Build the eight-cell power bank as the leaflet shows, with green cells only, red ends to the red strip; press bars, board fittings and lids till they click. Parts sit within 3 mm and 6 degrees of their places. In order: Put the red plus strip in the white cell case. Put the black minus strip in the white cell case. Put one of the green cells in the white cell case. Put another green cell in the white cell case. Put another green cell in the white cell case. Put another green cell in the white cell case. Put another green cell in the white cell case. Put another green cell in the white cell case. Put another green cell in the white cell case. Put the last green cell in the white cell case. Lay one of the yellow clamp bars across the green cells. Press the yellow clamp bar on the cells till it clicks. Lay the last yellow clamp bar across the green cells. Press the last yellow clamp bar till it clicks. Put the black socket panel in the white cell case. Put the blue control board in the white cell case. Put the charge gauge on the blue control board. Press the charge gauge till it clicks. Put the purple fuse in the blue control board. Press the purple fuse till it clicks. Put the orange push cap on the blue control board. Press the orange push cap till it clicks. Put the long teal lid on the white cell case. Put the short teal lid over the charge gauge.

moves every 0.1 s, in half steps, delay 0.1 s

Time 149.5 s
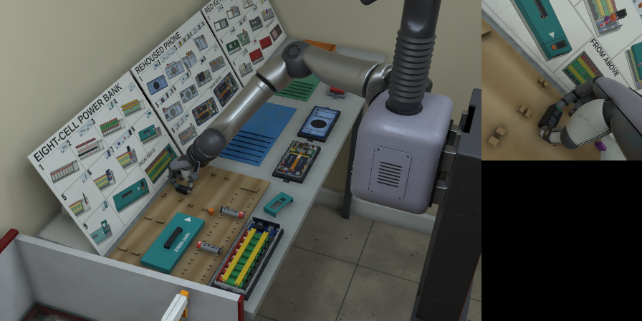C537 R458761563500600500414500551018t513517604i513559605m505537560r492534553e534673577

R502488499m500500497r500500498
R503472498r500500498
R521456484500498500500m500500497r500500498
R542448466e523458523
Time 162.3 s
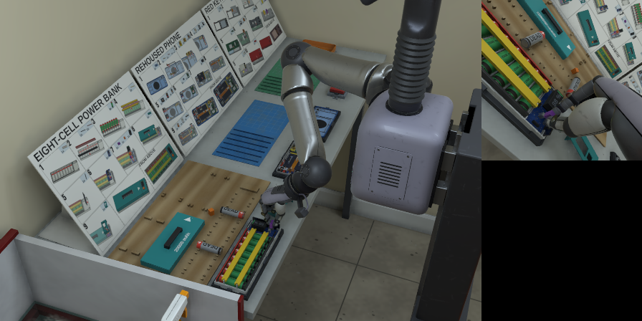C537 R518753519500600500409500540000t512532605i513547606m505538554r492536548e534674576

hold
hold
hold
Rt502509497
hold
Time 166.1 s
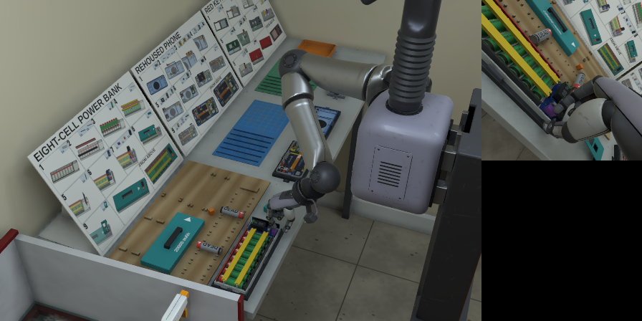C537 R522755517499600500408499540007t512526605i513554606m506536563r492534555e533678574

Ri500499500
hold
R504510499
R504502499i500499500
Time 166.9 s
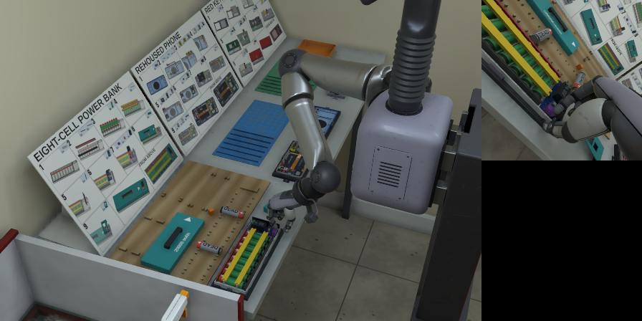C537 R522754517500600500408500540006t512526605i513552605m506536563r492534555e533677574

hold
hold
hold
R492494503
R482488509500496500500t500497499i500503500
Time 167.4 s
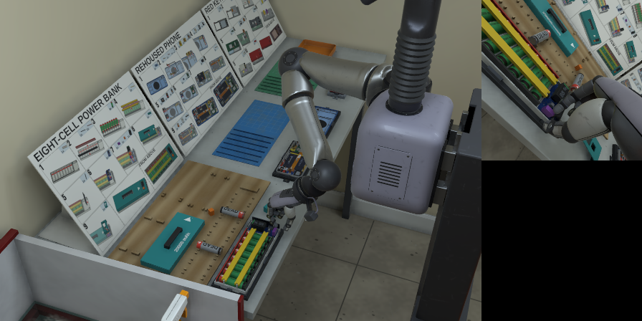C537 R522754517500600500408500540006t512526605i513552605m506536563r492534555e533676574

R459486521500476500500
R437488533500452500500e546432551
R411494545500432500500t500499500e559418558
R396496554500422500500e563422550
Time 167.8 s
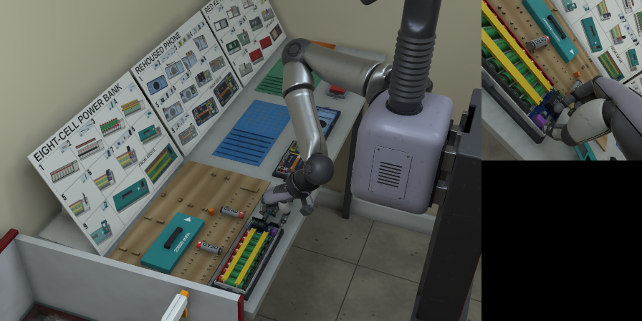C537 R517752520500600500405500531010t512523604i513555605m506536563r492534555e536670578

R385498560500418500500
R380500561500416500500
R380500561498414501500
R385502560498414501500
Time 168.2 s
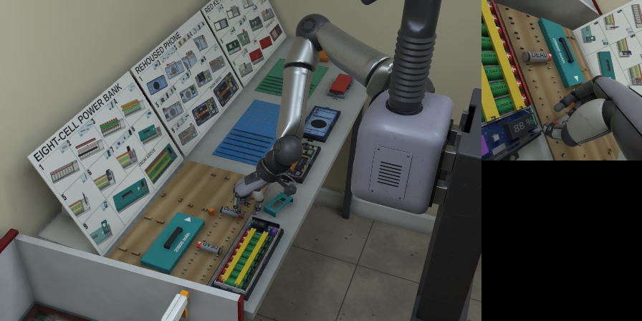C537 R500752528501600500401501489010t512523604i513555605m506536563r492534555e544658584

R397506553498424501500
R414512545498440501500
R442520529498462501500
R468528517
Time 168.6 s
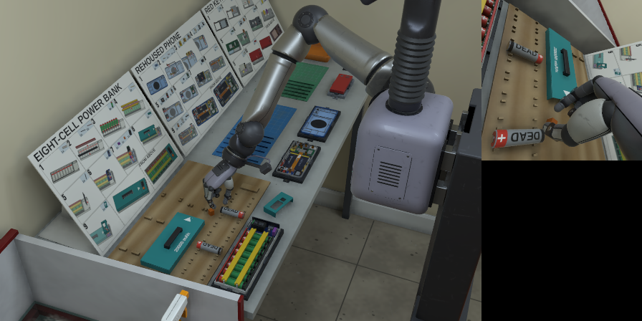C537 R483753537500600500414500449010t512523604i513555605m506536563r492534555e540652579

R488524507
hold
R499508498
hold
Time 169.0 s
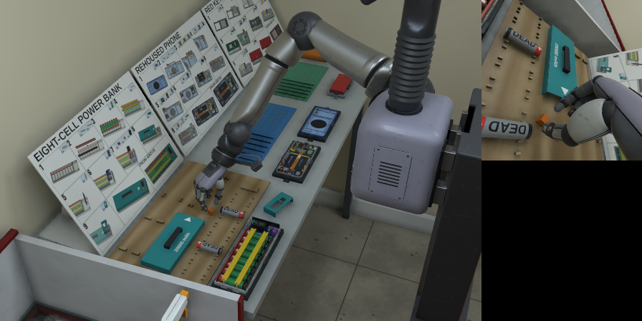C537 R479756540500600500419500442010t512523604i513555605m506536563r492534555e538655577

hold
hold
R500512500
R499520498
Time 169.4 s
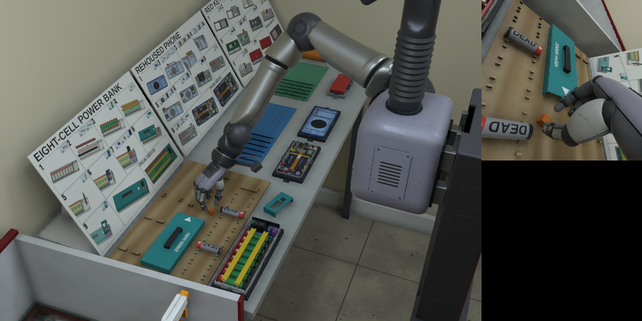C537 R478756540500600499419500442010t512523604i513555605m506536563r492534555e538656577

R497526500
R499526498t500504500i500497500
Rt500505500i500496500
hold
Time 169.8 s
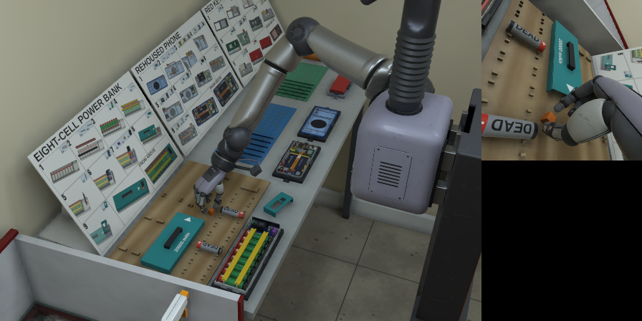C537 R478760540500600500419500442008t512524604i513554605m506536563r492534555e537659578

Rt500504500i500496500
R500502500t500504500i500496500
R500502500t500504500i500496500
Rt500502499i500498499
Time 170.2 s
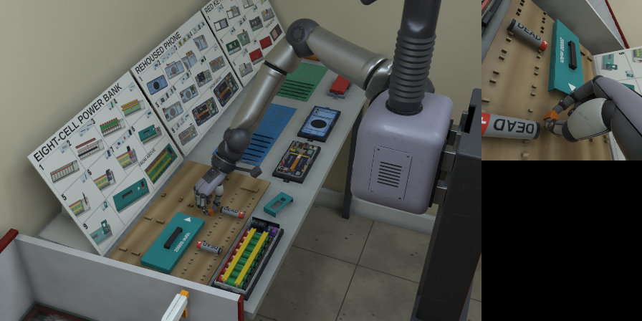C537 R478760540500600500419500442003t512528605i513550606m506536563r492534555e537660578

Rt501506498i501494498m500500498r500500498
Ri501493497m500500497
R500492500t501508498i501493498r500500497
R503480498m500500497
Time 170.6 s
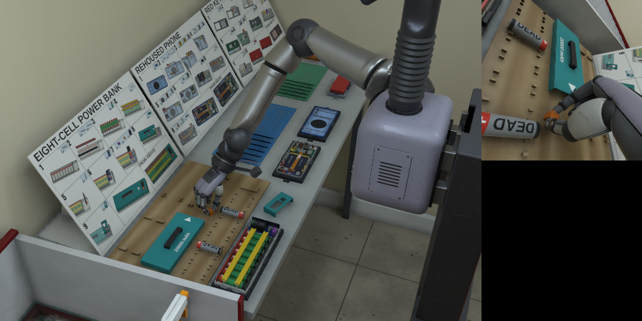C537 R478760540500600500419500442002t513529604i513549605m506536560r492534554e537660578

R511460492m500500497r500500498
R528448484502496499500t500507498i501493498r500500498
R554452469503480500500
R583466454500462500500m500500497r500500498
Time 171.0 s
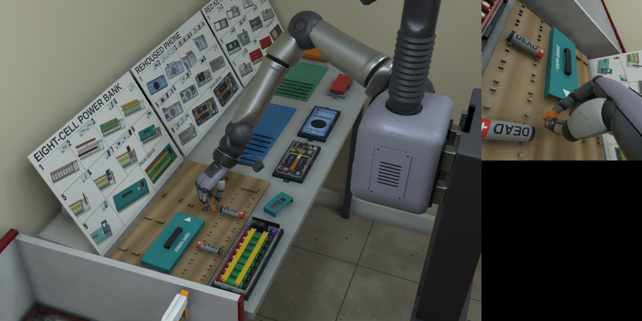C537 R480754538500600500419500441001t513529604i513550605m506536557r492534551e538655578

R605484443500452500500
R614494439500448500500
R614498436500448500500t501506498m500501499r500501499
R611502438499448498500
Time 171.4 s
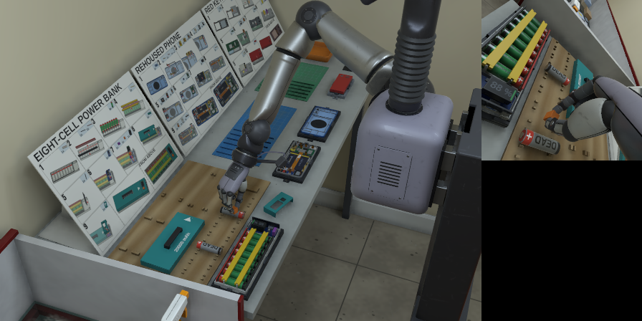C537 R496751530500600500436500423001t512529604i513550605m506537555r492534549e543650580

R599504445499454498500
R582506456499462498500
R560510467500474500500
R540514477
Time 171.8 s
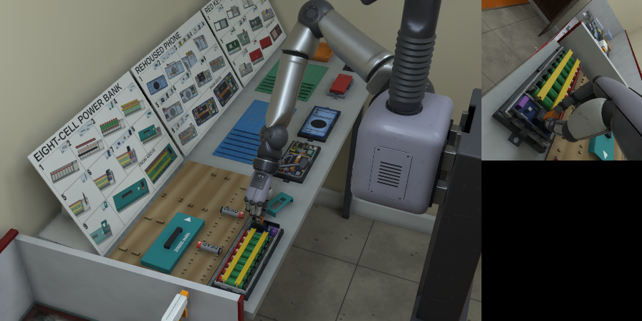C537 R511751522500600500456500410002t512529604i513550605m506537554r492535549e544649581

R523514487
hold
R505506496
hold
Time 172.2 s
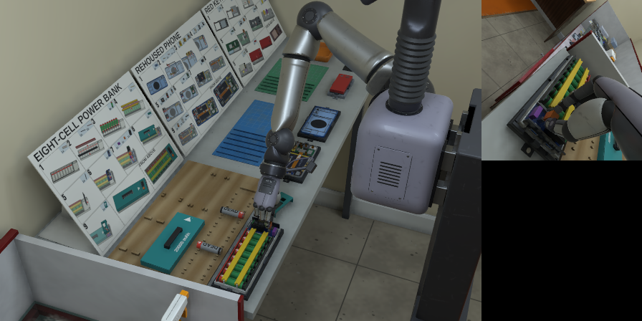C537 R515753520500600500460500408002t512529604i513550605m506537554r492535549e543651581

hold
hold
R500502500499502498500
R500504500499504498500
R500508500
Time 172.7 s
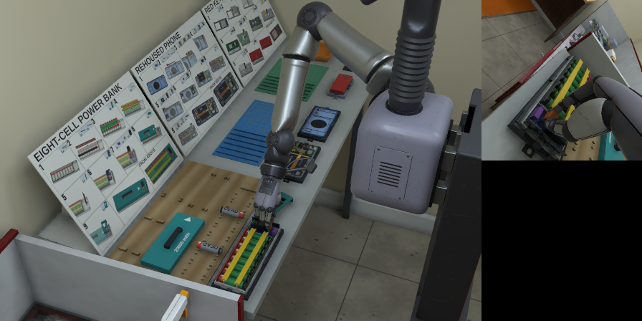C537 R515753519500600500460500408002t512529604i513550605m506537554r492535549e543651581

R500510500
R500512500
R500512500t501505499i501495499r500501499
Rt500502500i500498500r500500499
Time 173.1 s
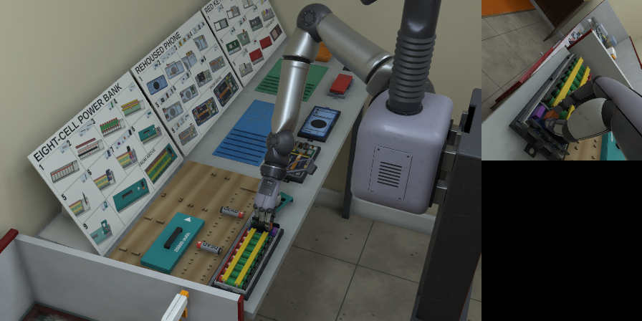C537 R515754520500600499459500409002t512529604i513550605m506537554r492535549e543652582

Rt500499500i500501500r500499500
Rt500498500i500502500r500499501
Rt500497499i500503499r500500501
Rt500498500
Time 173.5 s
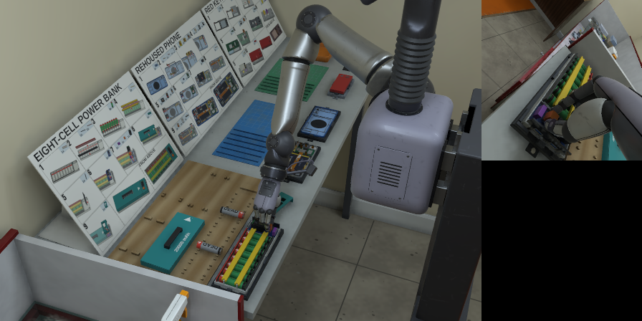C537 R515755520500600499459500409005t512527604i513551606m506538554r492534549e543653582

Rm500500501r500500501
Rm500500502r500499503
Rm500498504r500499504
R502490499
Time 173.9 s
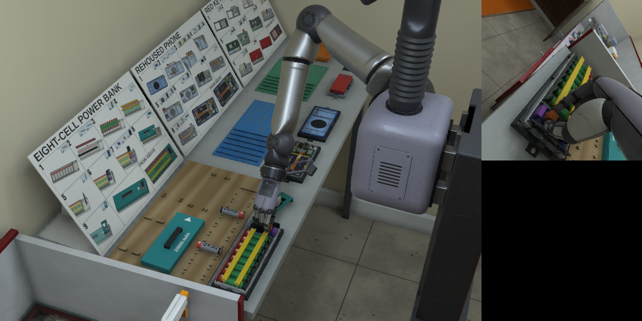C537 R515755520500600499459500409007t512526604i513553605m506537556r492534551e543653582

R501482502m500499503r500500502
R507482512501498502500r500500502
R511490522m500500502
R509504521r500500502
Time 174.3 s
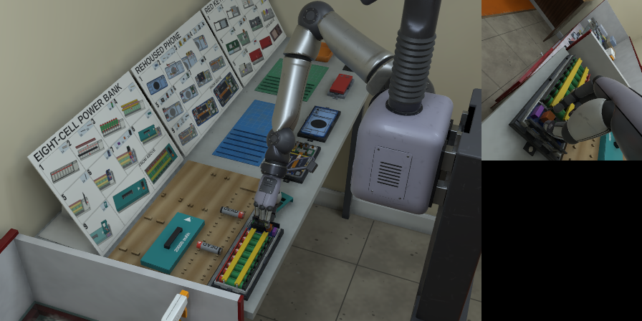C537 R516753521500600500459500409007t512526605i513554605m506536559r492534554e544651582

R505514514m499500502
R502520506
R501520502t500499500
R500520503i499500501m500501501
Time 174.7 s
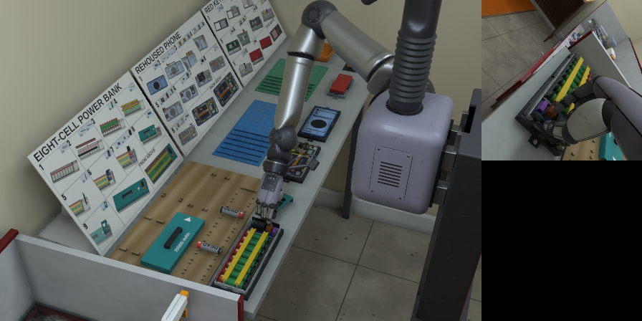C537 R517753523500600499460499408006t512526605i513553605m505536561r492534555e546651584

R500516503502500499500
R501510504m500501501
R501502504
R500496503i499502501
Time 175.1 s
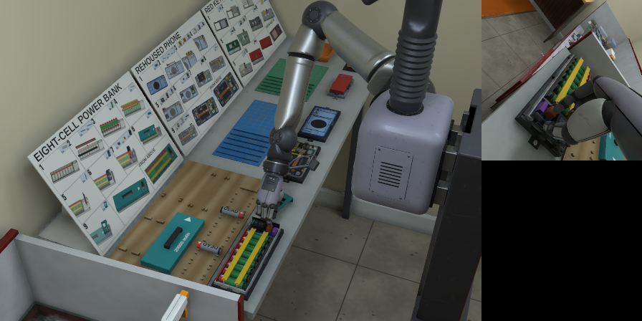C537 R517753522500600499460499408007t512525605i513553605m505537562r492534555e546651584

R500490503
R500488500
Ri500499500
Ri500499499
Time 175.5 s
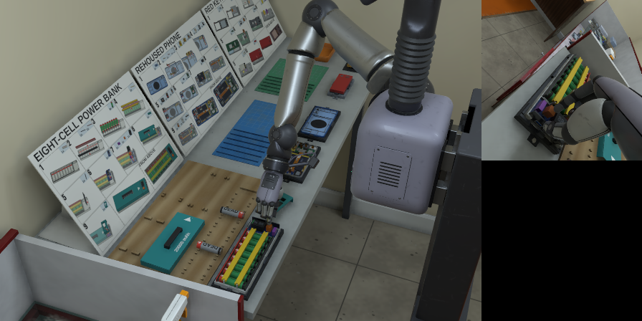C537 R517752523500600500460500408009t512525605i512555606m505537562r492534555e547649584

hold
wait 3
Rt500496501i500506502m500500504
Rt500486502i499517502m499502518
Rt500474501i504528501m499521536
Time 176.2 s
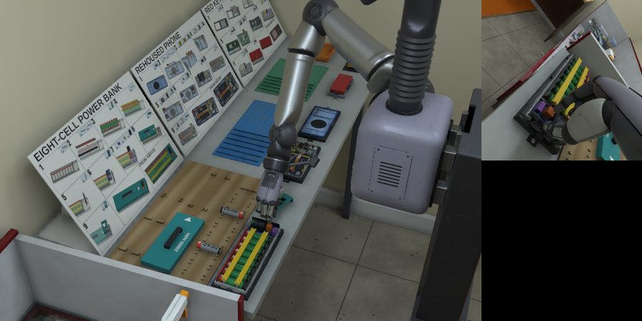C537 R517751523500600500460500408009t512524605i513554606m505537563r492534555e547649583

Rt501470498i505527498m499542538
Rt501477497i504520497m501549525
Ri505510497m501533507
Rm501518500
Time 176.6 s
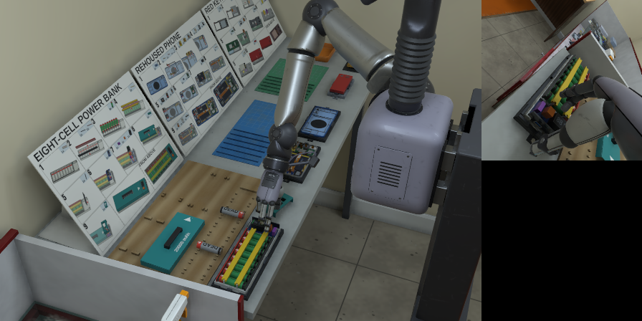C537 R517751523500600500460500408071t513495605i517584606m504572605r492534555e547649583

hold
R497502500
R489496498
R476490495500504500500i500499501m500499500
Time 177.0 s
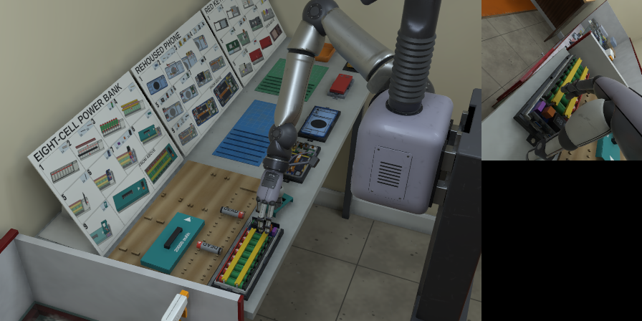C537 R517751523500600500460500408081t513490603i520589604m505589605r492534555e547649583

R456486491500526500500t500501500
R433488488500552500500e487506492
R405494484500578500500
R385498481500594500500
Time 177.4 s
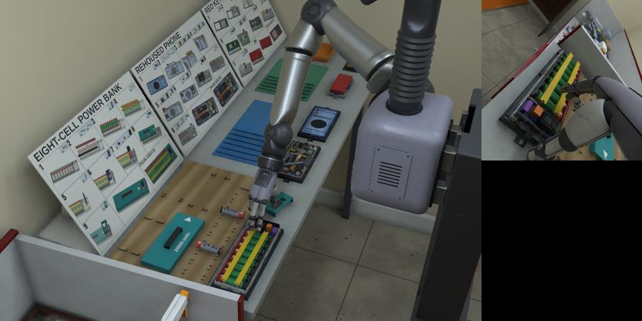C537 R511749522500600500450500413081t513491603i520589604m505589605r492534555e545648582

R371502480500602500500
R365500477500606500500
R362500477501608502500
R361500475501608502500e427534414
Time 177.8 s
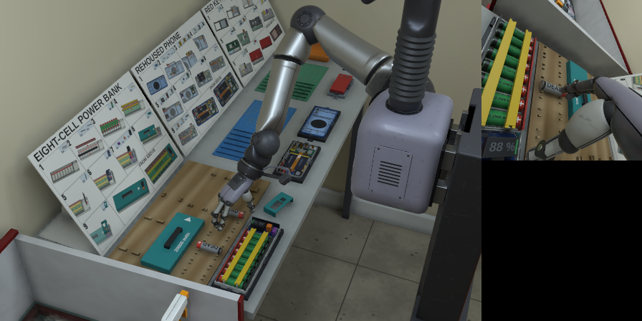C537 R492749519501600500413501450081t513491603i520588605m505589605r492534555e538652577

R362502474501610502500e429544406
R368504475500610503500
R386508476500596503500
R407512480500576503500
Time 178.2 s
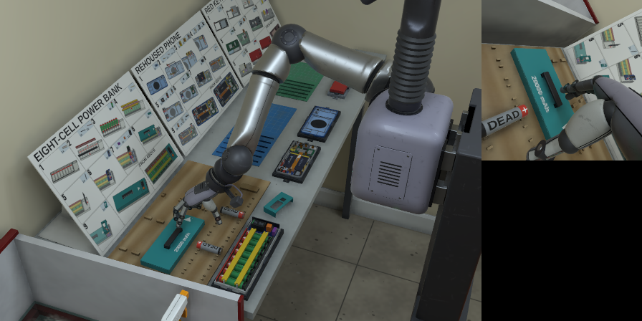C537 R470749516501600500400501507081t513491603i520588605m505589605r492534555e527658563

R436520486501550502500
R460526490
R479522496
R490514497
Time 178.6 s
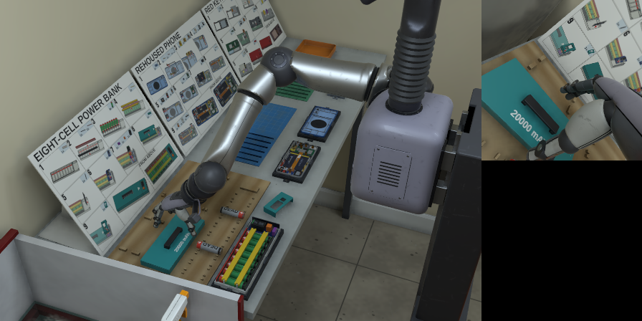C537 R458752513501600500408500539081t513491603i520588605m505589605r492534555e521665551

R496506498498500501500
hold
hold
hold
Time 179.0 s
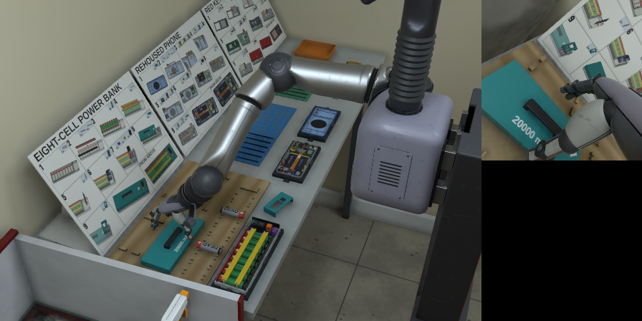C537 R456753513500600500409500541081t513491603i520588605m505589605r492534555e520667550

R500510500
R500520500
R500532500
R502536499
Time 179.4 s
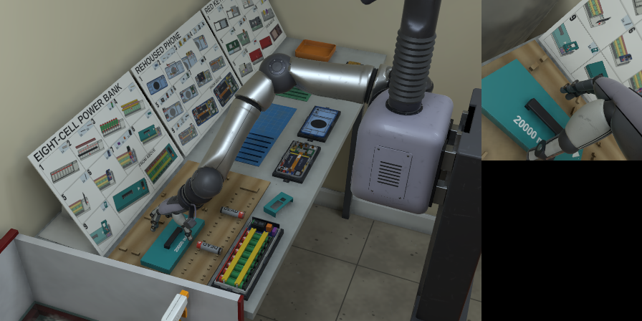C537 R456755513500600500409500541081t513491603i520588605m505589605r492534555e520667550

R501534502
R501528502
R500518500
hold
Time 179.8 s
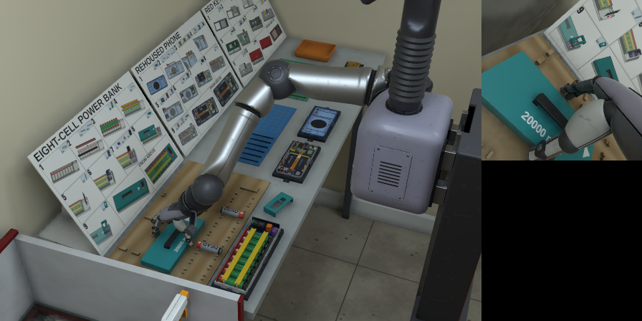C537 R457760513500600500409500541081t513491603i520588605m505589605r492534555e520671549

hold
R502504499t500508501i500494501m500496500
Rt500509501i500493501m500495500
Rt500508501m500495500
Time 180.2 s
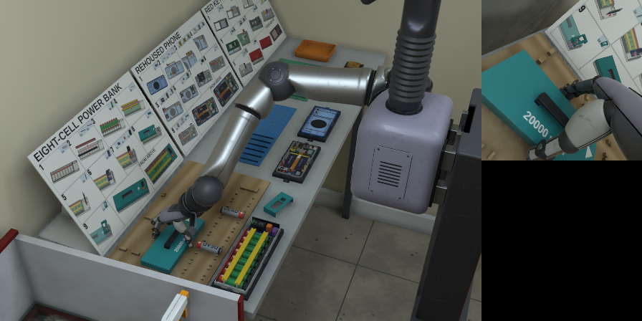C537 R456760513500600500409500541079t513494604i520585605m505587605r492534555e520672548

Rt500501500i500501500m500495500
Rt500503500i500499500m500499500
Rt500517501i499491501m500493500r500500499
Rt501531499i499483502m500486500r500500497
Rt502540496i499479502m500481499
R500498500m500481499
R500488500t502540495i499478501m500480499r500500498
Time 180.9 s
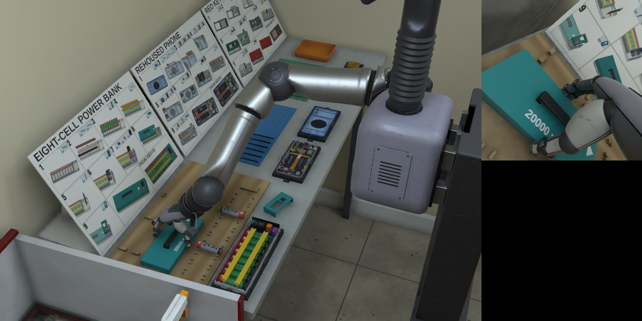C537 R457761513500600500409500541072t513499604i520583605m505583605r492534553e520672548

R502474499r500500498
R514452495r500500498
R533436487
R566442475i498479501r500500498
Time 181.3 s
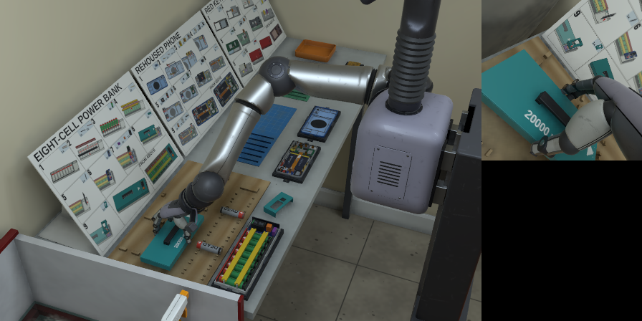C537 R457756513500600500409500541072t512498604i520582605m505583605r492534551e520669549

R598460463
R621480454e508462507
R631492451r500501498e504480502
R634498448
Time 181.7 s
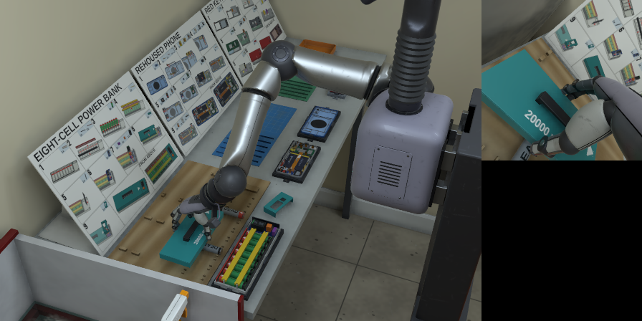C537 R472749507500600500409500540072t512498604i520583605m505583605r492534549e522660551

R632502450
R619502455
R601506461t503540495r500501499
R575512473
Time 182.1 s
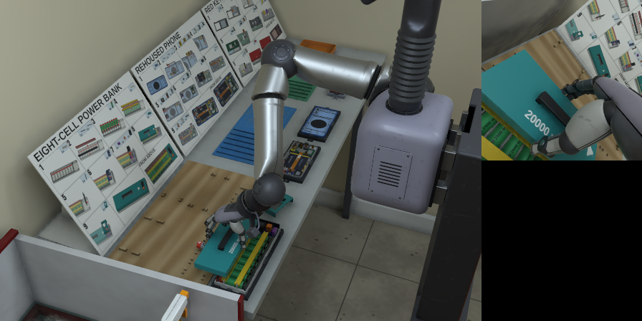C537 R492749500500600500409500541072t512498604i520583605m505583605r492535547e521659550

R553516480
R530514490
R515510494
hold
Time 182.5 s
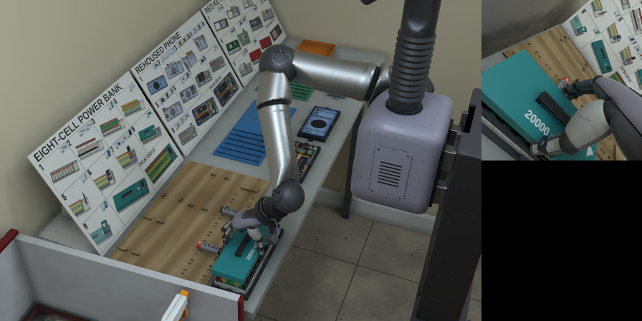C537 R500751497500600500409500541072t513498604i520583605m505583605r492536547e520660546

hold
R500502500500498500500
hold
hold
R503502498502500503500
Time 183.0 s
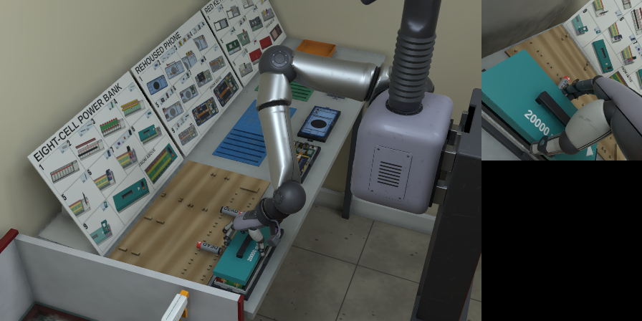C537 R501751496500600500408500540072t513498604i520583605m505583605r492536547e520661546

R505504496503500508500
R508506494504500512500
R508508491504502515500
R507514492
